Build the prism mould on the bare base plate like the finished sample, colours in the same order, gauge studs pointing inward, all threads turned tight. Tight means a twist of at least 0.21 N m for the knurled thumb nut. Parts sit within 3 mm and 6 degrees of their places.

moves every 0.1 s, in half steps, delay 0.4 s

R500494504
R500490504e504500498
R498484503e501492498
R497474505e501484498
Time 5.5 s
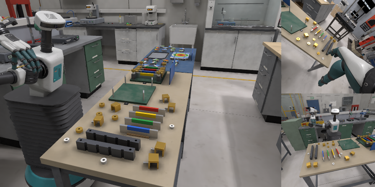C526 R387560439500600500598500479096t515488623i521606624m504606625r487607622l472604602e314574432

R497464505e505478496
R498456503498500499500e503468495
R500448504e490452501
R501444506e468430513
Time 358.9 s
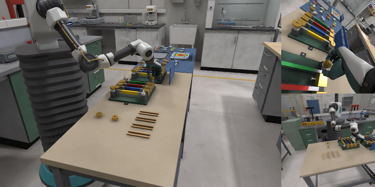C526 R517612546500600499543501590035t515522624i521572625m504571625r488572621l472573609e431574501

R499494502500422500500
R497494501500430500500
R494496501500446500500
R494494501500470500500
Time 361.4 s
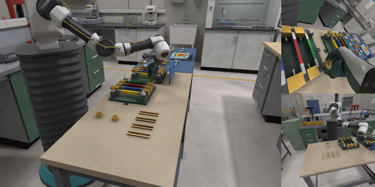C526 R517612546500600499467501594023t514529624i521568625m504567625r488562621l472564609e450561516

R497496501501588498500t503515495
R497496501501590498500
R497496501500592500500t502514496
R497496501498596499500
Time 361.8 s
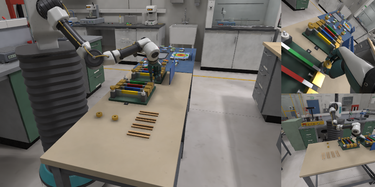C526 R517612546499600499527501596023t514529624i521568625m504567625r488562621l472563609e437571503

R497496501498600499500
R497496501498606499500
R498498499497608501500
R498496499497610501500
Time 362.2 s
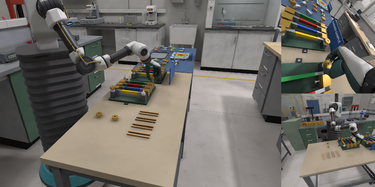C526 R517612546500600500578500562023t515529624i521568625m504567625r488562621l472563609e425579503

R498496499498612499500
R498496499498610499500
R498496499498612499500
R498496499500608500500t500514496i499490498m501496499
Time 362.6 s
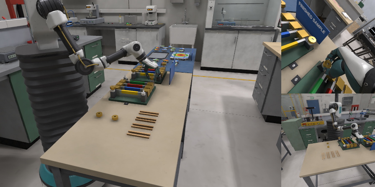C526 R517613546500600500600500495023t515529624i521568625m504566625r488562621l472563609e419584521

R497496498500606500500
R497496498500604500500
R497496498498600499500t500514497
R498496499500594500500t500513497i500492498
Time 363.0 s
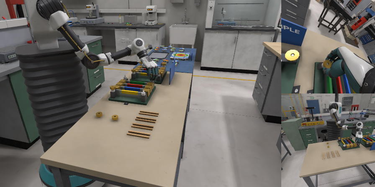C526 R517613546500600500567500426023t516529624i521568625m504565625r488562621l472563609e425579539

R497496498500572500500t501513497m500497499
R495496497500538500500t501511497i500493498
Rt502510497i499495498m500498499
Rt502509498
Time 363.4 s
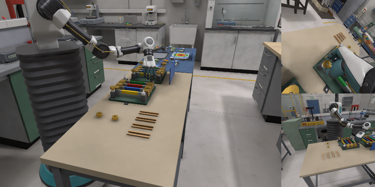C526 R518613546501600500501500400023t515528624i521567625m504566625r488562621l472563609e440565548

Ri499496499
hold
Rt500503499i500499500m500499500
R497498501500494500500t500499500i500501500m500501500r500501500l500501500
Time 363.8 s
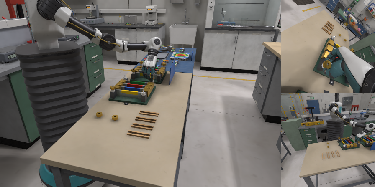C526 R518613546500600500468500405024t514527624i522566625m504565625r488562621l472563609e448556551

R497498501500466500500t500497500i500503500m500504500r500504500l500504500
R496498502500434500500t500497500i500505500m500505500r500505500l500505500
R494498501500410500500i500503500
R494496501500402500500t500498500i500501500m500503500r500506500l500507500
R496496500500396500500t501499500r500505500
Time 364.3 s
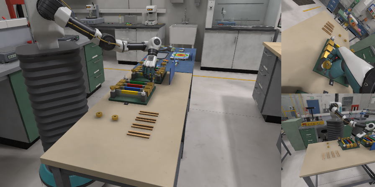C526 R518612546500600500471500404027t514525624i521567625m504566625r488562621l472564609e448556551

R497498501500392500500r500504500
R498498499500392500500i500501500
R497498501500392500500
R497496501500390500500
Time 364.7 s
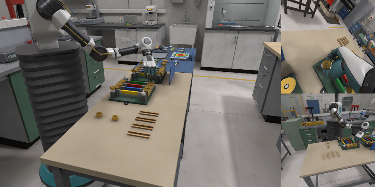C526 R517612546500600500533500406034t514522624i521571625m504571625r488569621l472571609e435571546

R496496500500390500500
R497496501501390498500
R497496501502392501500
R497496501502394501500
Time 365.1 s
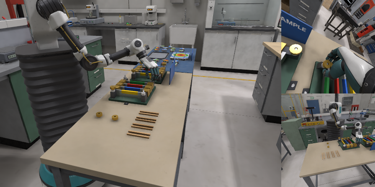C526 R517613546499600500589500455035t515522624i521572625m504571625r488572621l472574609e422582533

R497496501502400501500
R499498502502402501500
R500496500502408501500
R500496500502412501500
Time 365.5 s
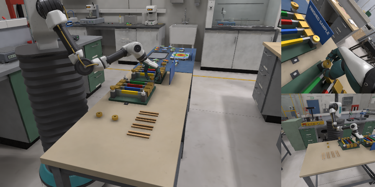C526 R517612546500600499596500530035t515522624i521572625m504571625r488572621l472574609e420583514

R498496499501414503500
R500496500501414503500
R500496500502412501500
R499496502502414501500
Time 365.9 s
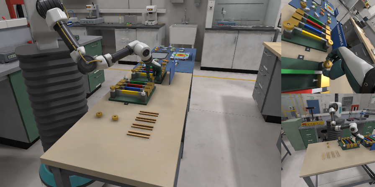C526 R517613546501600499556500583035t515522624i521572625m504571625r488572621l472574609e429576501

R497496501500414500500
R497494501498420499500
R497496501498430499500
R496494502500446500500
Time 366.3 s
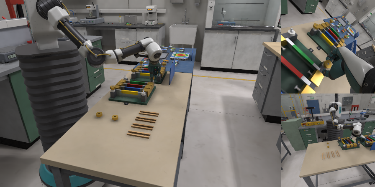C526 R517613546500600500499500600035t515522624i521572625m504571625r488572621l472574609e441568506

R494494501500470500500
hold
hold
hold
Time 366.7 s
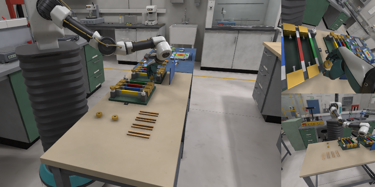C526 R518613546500600500448500586035t515522624i521572625m504571625r488572621l472574609e454556520

Rt500504500i500498500m500497500r500497500l500496500
R496496502500502500500t500505500i500496500m500496500r500496500l500495500
Rt500505500m500496500r500496500l500495500
R497496501t500504500i500496500m500496500r500496500l500497500
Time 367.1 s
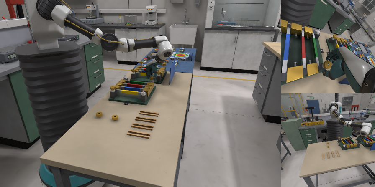C526 R517613546500600500441500581035t515522624i521572625m504571625r488572621l472574609e457552524

Rt500499500i500496500m500499500
Rt501512497i500495499m500497499r500497500l500497500
Rt502525491i499488496m500494497
R496496500500504500500t503530488i499485495m500492497
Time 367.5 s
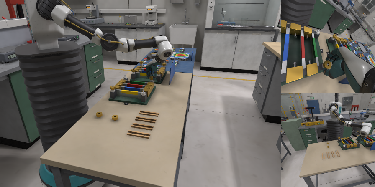C526 R517613546500600500442500582027t515526624i521569625m504568625r488568621l472569609e457552524

R496496500500524500500t503526491i499486496
R494496501498548499500t502521493i500487496m500493498r500499500
R494496501498566499500
R494496501500578500500t503522493i499486496
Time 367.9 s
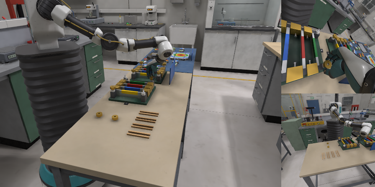C526 R518613546500600500442500582023t515529624i521568625m504567625r488564621l472566609e457551525

R494496501501586498500t504519494i499488497m501494498
R494496501501588498500t504517494i499489497
R496496502500588500500t504516495m501495498
R497496501500588500500t504515496i499490498
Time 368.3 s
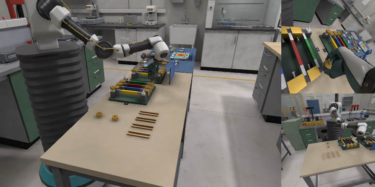C526 R517613546500600499474501596023t513530624i522568625m503567625r488563621l472565609e450561516

R496496502501590498500
R496496502501592498500
R497498501498594499500
R497498501498598499500
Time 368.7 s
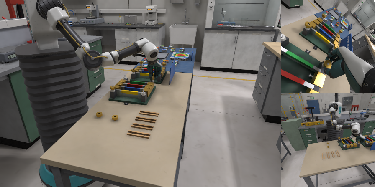C526 R517613546499600499534501594023t514529624i522568625m504567625r488563621l472565609e437571503

R499498502498604499500t504513496
R499496502498608499500
R497496501497582501500t504512497m500495499
R498496499497542501500i498490497
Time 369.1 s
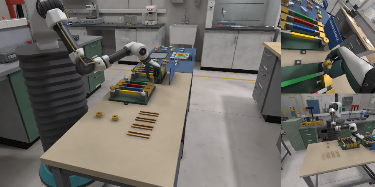C526 R517613546500600500583500555023t514530624i522568626m504567625r488563621l472565609e425579504

R498496499
R497496498497502501500
hold
Ri500491498
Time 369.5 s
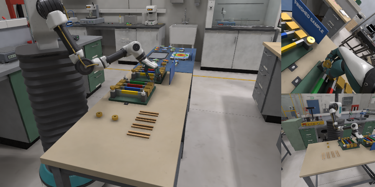C526 R517613546500600501600500495023t514529624i522568626m504567625r488563621l472565609e419584520

Rt503517495i499488497
R497496501500502500500t504529488i499482494m500492497
R497496501500508500500t505534484i499478492m501490496
R498496499500526500500t506535484i499477492m501489496r500498500l501498500
R500496500498544499500
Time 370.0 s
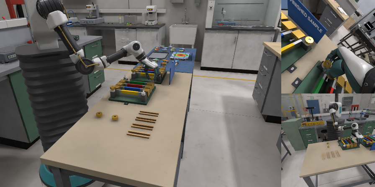C526 R517613546500600500600500494023t515529624i521568625m504566625r488563621l472565609e419584521

R499496502498554499500
R499496502500552500500t506534485
R498496499500534500500t507532486i499478493
Rt508531487i499480493m500490496
